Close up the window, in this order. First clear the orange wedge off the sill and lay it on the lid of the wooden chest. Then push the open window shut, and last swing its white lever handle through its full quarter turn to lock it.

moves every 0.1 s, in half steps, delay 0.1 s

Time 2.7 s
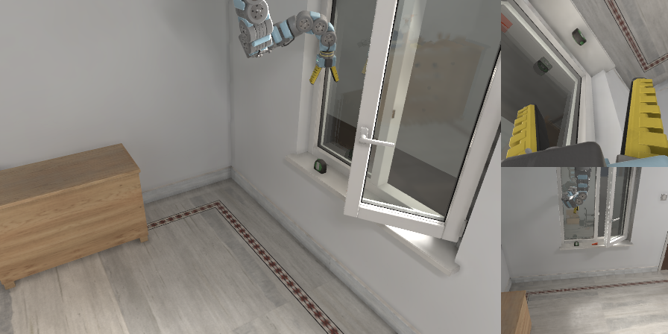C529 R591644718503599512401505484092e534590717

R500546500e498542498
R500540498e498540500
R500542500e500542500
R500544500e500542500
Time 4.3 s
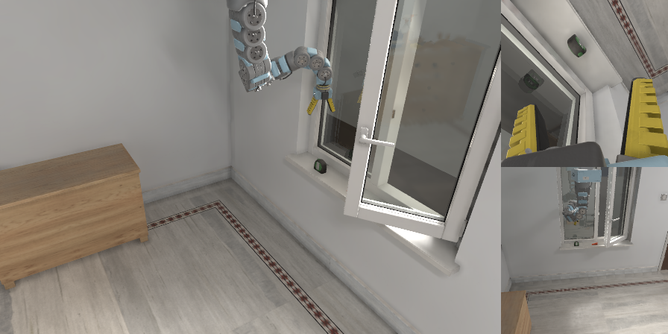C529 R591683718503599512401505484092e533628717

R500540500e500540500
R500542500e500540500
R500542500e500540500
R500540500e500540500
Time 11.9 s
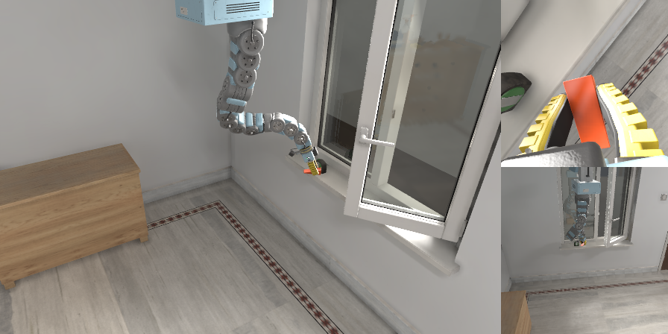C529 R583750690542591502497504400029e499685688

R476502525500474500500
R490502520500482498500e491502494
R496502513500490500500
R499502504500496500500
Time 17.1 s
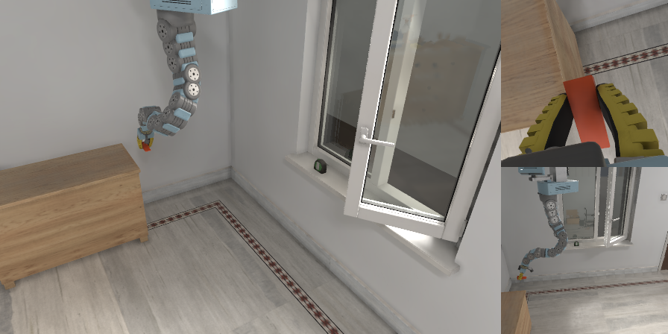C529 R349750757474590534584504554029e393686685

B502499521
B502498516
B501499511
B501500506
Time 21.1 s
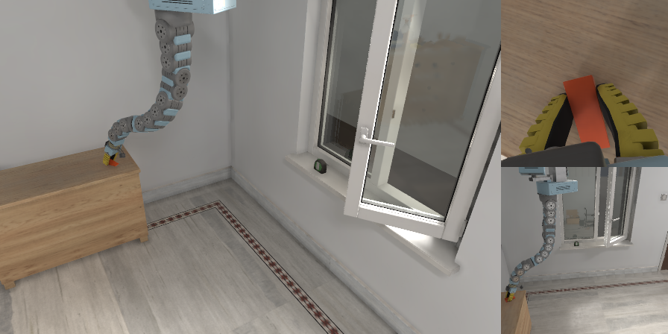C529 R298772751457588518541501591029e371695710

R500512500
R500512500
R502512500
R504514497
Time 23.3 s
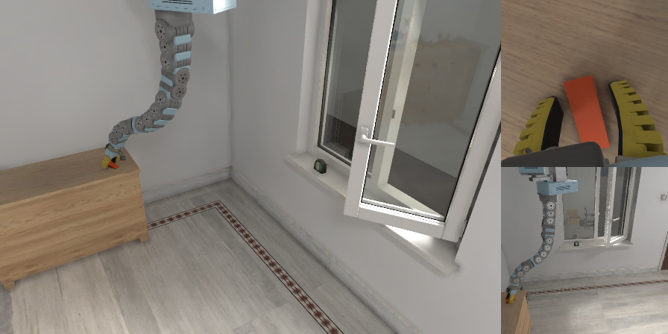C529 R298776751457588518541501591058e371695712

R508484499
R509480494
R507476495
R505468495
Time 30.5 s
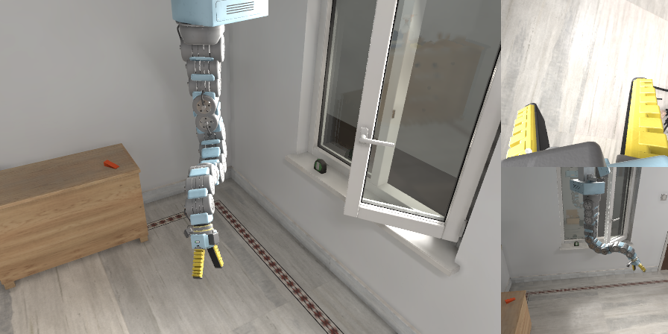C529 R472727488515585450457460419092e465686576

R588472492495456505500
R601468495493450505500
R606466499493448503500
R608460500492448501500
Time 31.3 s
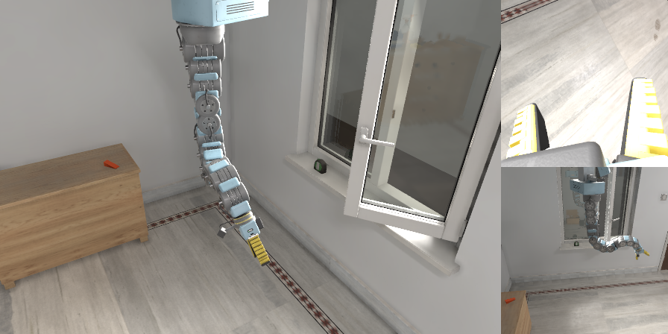C529 R518711490545581463525449418092e473680565

R610452524489448494500e538482475
R610450532488448492500
R607450537488448490500
R604450546490448488500
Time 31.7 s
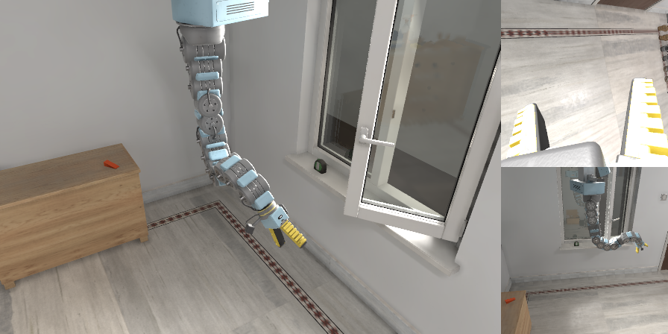C529 R542700497561576476551440438092e481676559

R603448550489450486500
R600446555489452484500
R597448561490452481500
R593448564490454479500
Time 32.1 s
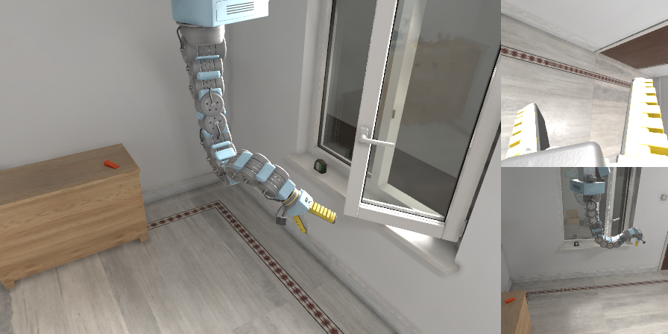C529 R564689510574567496562429465092e490672556

R590446567490456479500
R587444571490456478500
R583444574492458477500
R578446581494460477500
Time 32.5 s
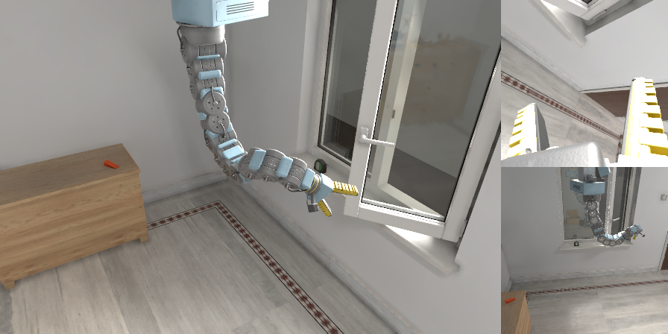C529 R583677525582555517557418492092e500668555

R575448586493460475500
R571450588493462475500e544490506
R567450589495466474500e540492507
R561454586496472476500
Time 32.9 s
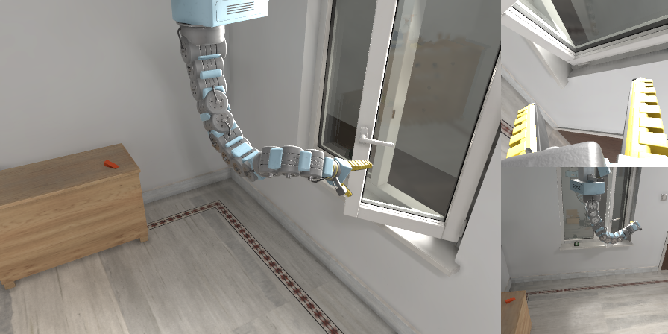C529 R599666545582542539541409511092e511666556

R553462586498476480500
R543474579499482486500
R535482567500488490500
R524490552
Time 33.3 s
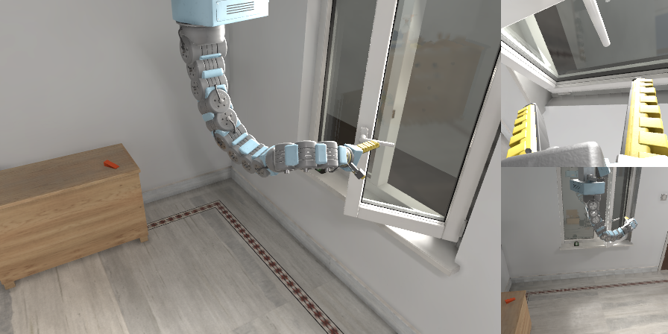C529 R609660562580533550528406517092e519665563

R515498538500498498500
R508502521
R503500506
hold
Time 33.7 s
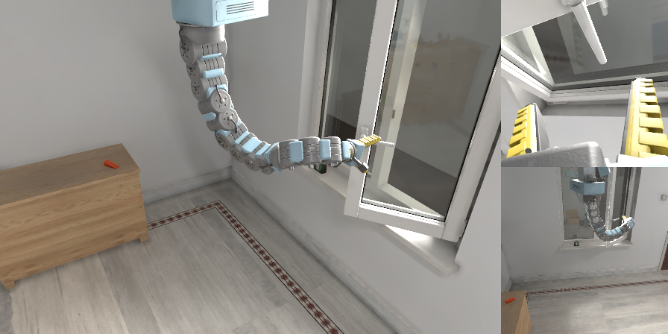C529 R612659568580532550527405517092e521665567

hold
hold
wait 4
R490502522
R481502548
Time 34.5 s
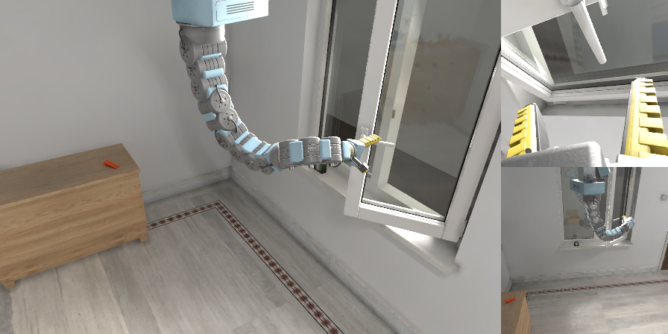C529 R611659569580532550527405517092e520666569

R477502573e478524545
R481498583e477524549
R490502587500498500500
R502500587
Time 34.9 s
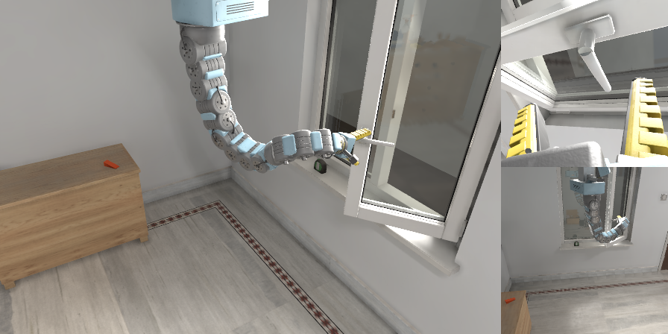C529 R606660587580533550528405517092e516671581

R513500571
R517498556
R516498540
R511500528
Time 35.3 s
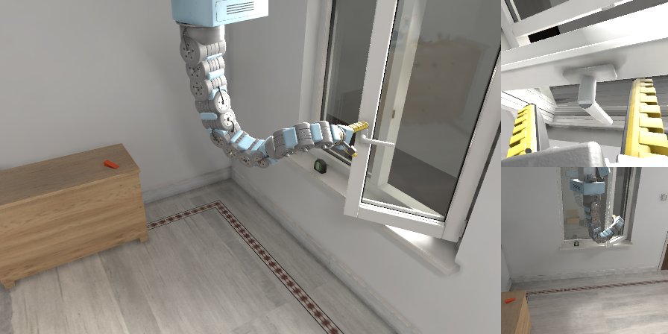C529 R610659600580532551527405517092e517671590

R508502521
R508502519
R510500521
R513500528500498500500
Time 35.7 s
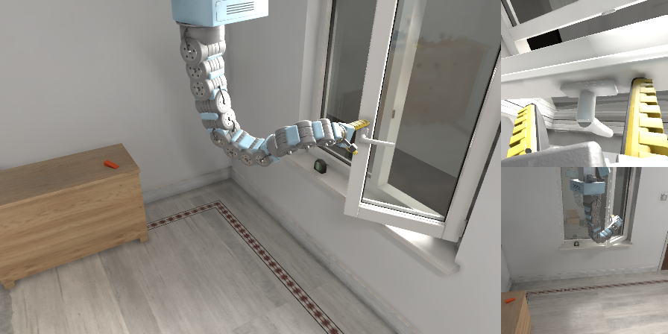C529 R611660604580532551527405517092e518672593

R517500536
R522498543
R526498550500498500500
R531500555
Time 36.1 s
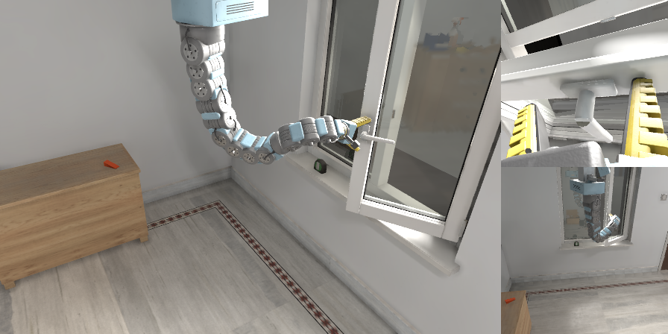C529 R616659613579532552527405517092e521671598

R533500555
R534500553500498498500
R536500550
R536500552
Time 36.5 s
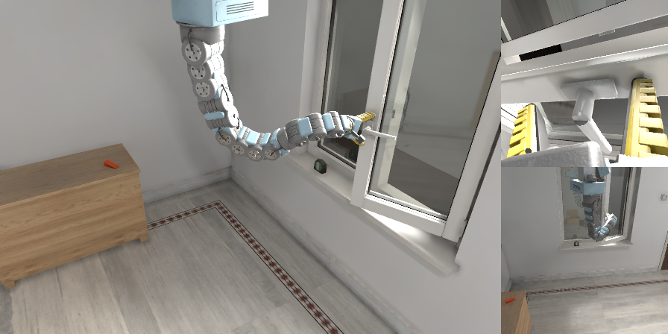C529 R624660625579532553526405517092e526670604

R538498552500498500500
R542498549e533484537
R543498547
R543500547498500500500
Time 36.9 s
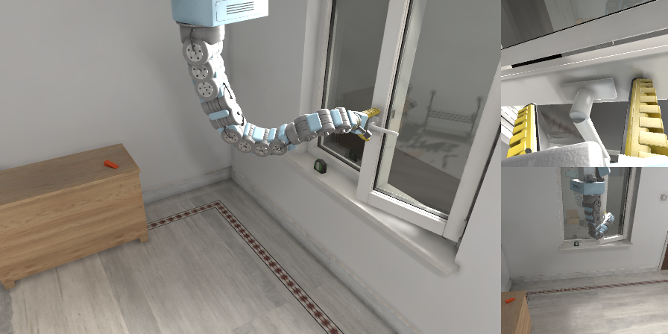C529 R633659636578532554526405517092e533667611

R545500545498498500500
R547496542
R546500538
R541500533500500500500
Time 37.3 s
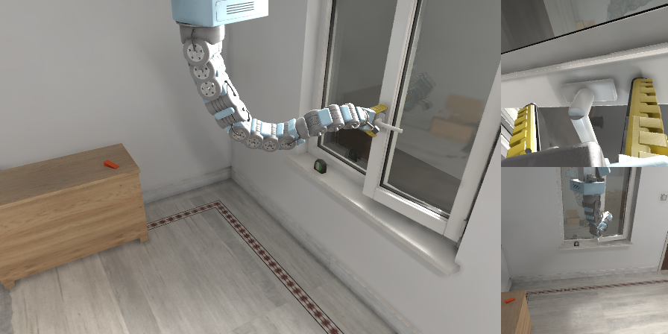C529 R643660645577532555526405518092e541663615

R537498526
R533500522
R526498518
R521498512500500500500
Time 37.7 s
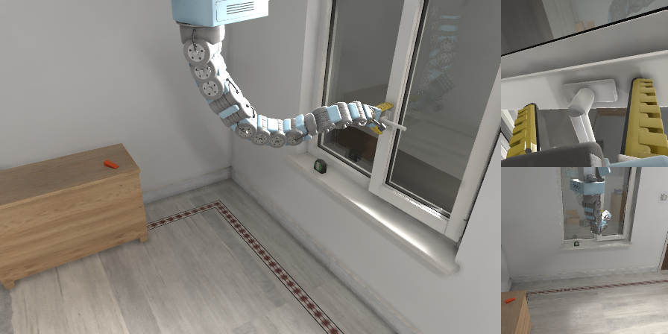C529 R650659651577532555526405518092e547660617

R518500509
R516498507
R512500508
R512502508
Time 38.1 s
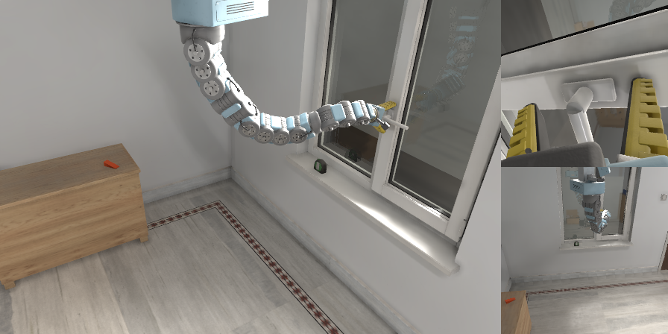C529 R653659653577532555526405518092e550658618

R512502508
R511500506
R512500508
hold
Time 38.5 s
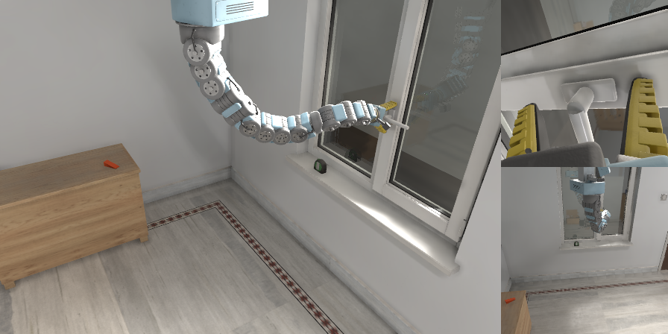C529 R654660653577531555525405518092e550658618

R511498506498498502500
hold
hold
R507498484501500504500
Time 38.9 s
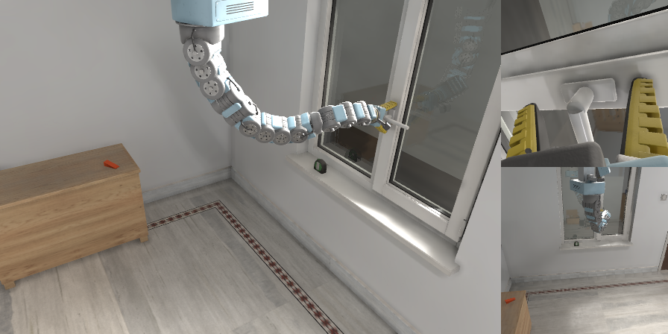C529 R654660653577530556524405518092e550658618

R505500460501502506500
R509502437501502508500
R512504431505502507500
R519508429505502505500
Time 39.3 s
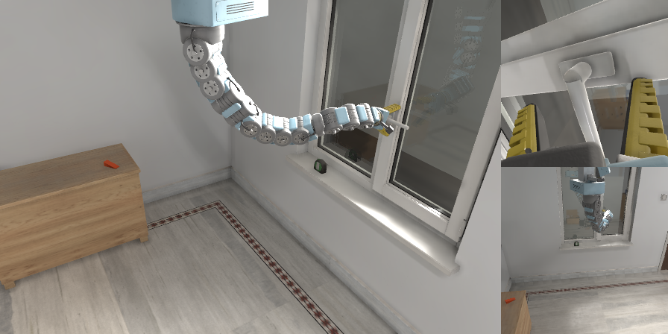C529 R656660642577532556528405515092e552657609

R522514435505502505500
R522526445505502505500
R519534458505502503500
R510534478505502503500
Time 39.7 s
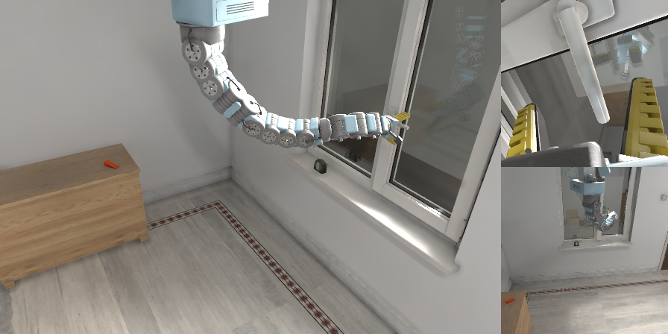C529 R661666630576532556531406511092e555655599

R504526491
R501526504503502504500
R501526506507504507500
R501526508512506508500
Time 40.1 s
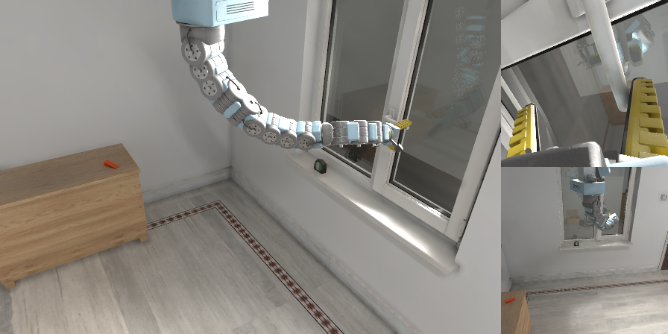C529 R662670629577531556533406507092e555656598

R498540511514508512500
R495550517520508519500
R492552524525510524500
R489554530529510527500
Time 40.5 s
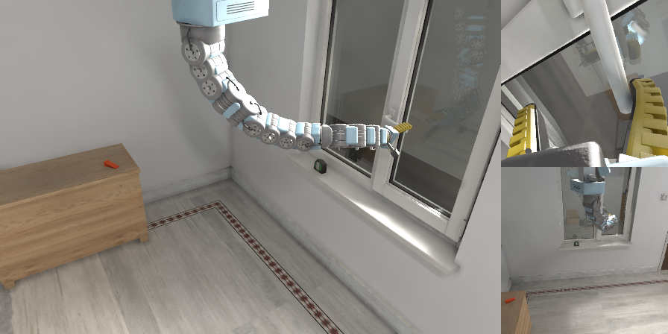C529 R662675632578530555541409491092e554659601

R486558535532510529500
R483554540532510531500
R479552542534510530500
R476548547534510528500
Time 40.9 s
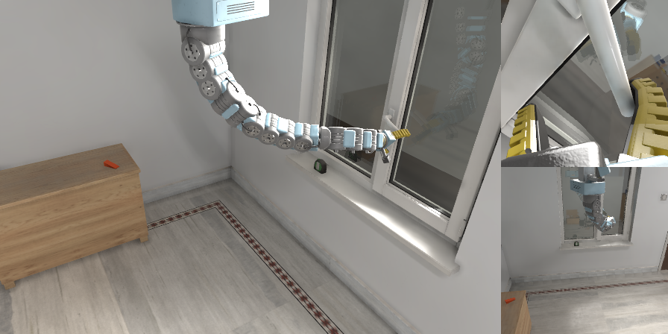C529 R661682637578530555554423466092e552661604

R473544550534510528500
R469538553536510528500
R469532555536512528500
R468528557536512528500e481518540
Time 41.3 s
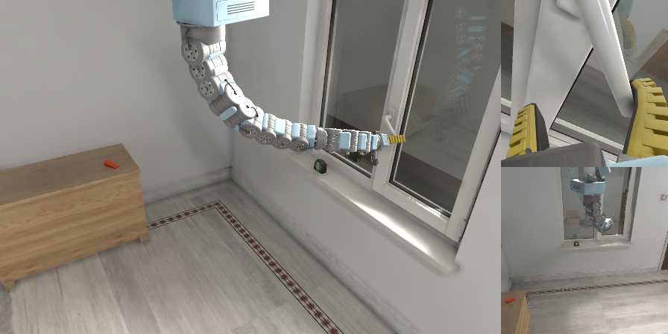C529 R657687644578531554561445444092e549663610

R464524560536510528500e477518539
R463520562535510526500
R463516564535512526500
R463510566535512526500
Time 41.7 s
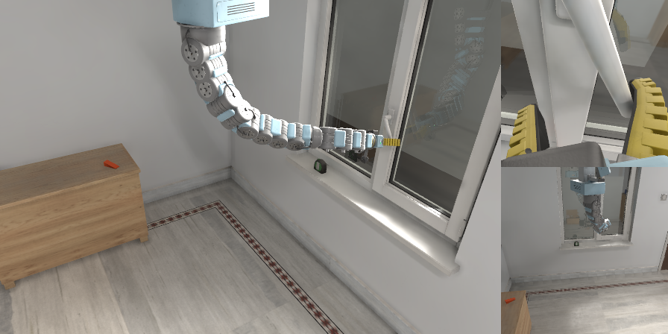C529 R654689651577532554563473427092e545665617

R463506566535512524500
R465502565535512522500
R465498563532510520500
R468498557523506516500
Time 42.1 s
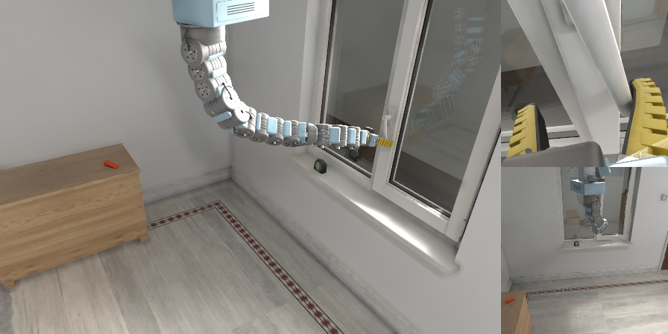C529 R650688659577532555558501419092e542665624

R471498552514504510500
R475500549
R474500548
R477502541
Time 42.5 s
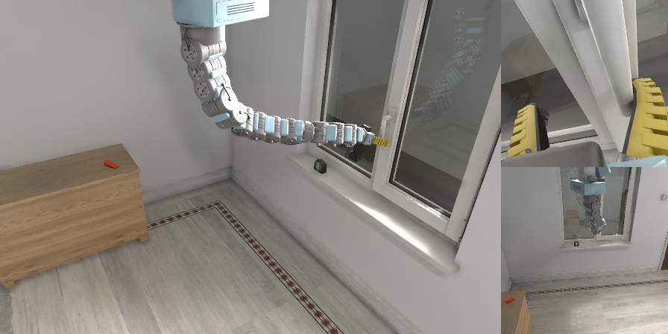C529 R647688662577532555556508418092e540665628

hold
R482502534
hold
R483502532
R494500513
R500498490
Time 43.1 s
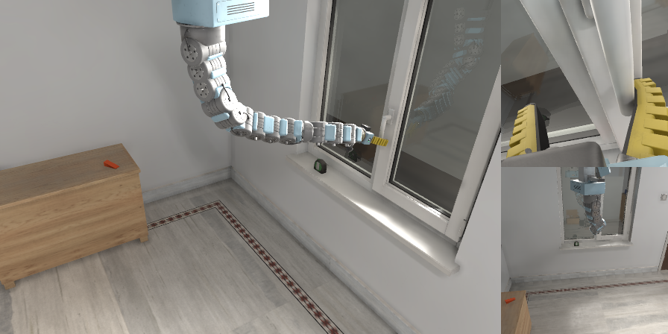C529 R647687663577532556556508418092e540665627

R491492465
R476484446
R461480444e466516502
R453476454
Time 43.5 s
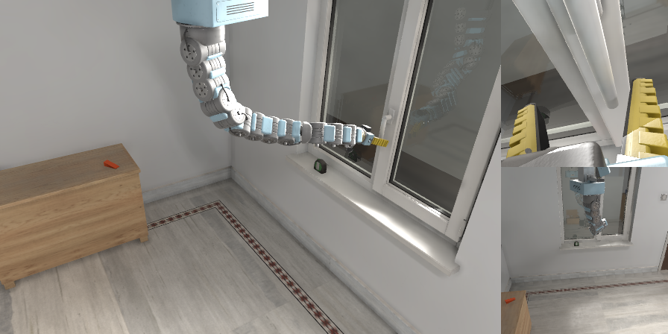C529 R643685654576532556557509418092e536666626

R450478460
R451482464
R462484472
R474490480
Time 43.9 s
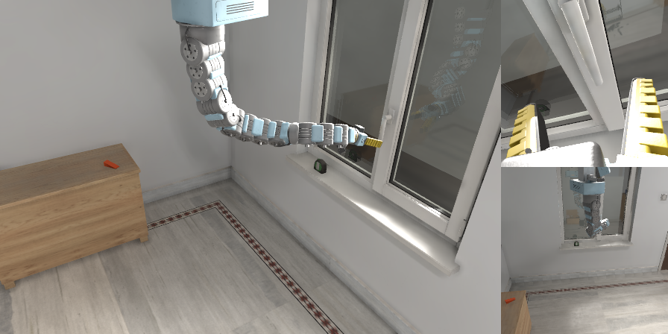C529 R633680646577532556556508418092e529668628

R488492488
hold
hold
hold
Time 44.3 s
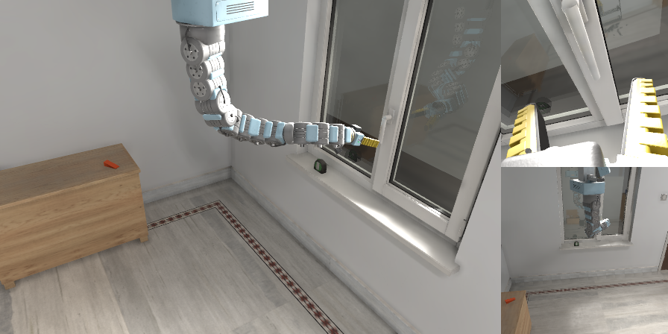C529 R630679644577532556556508418092e528668628

hold
hold
hold
hold
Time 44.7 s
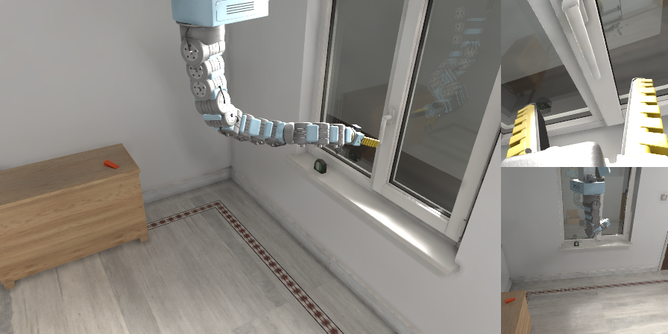C529 R630679644577532556556508418092e528668628

hold
hold
hold
hold
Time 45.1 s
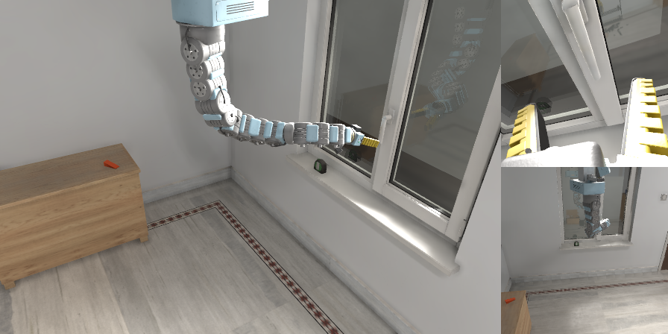C529 R630679644577532556556508418092e528668628

done
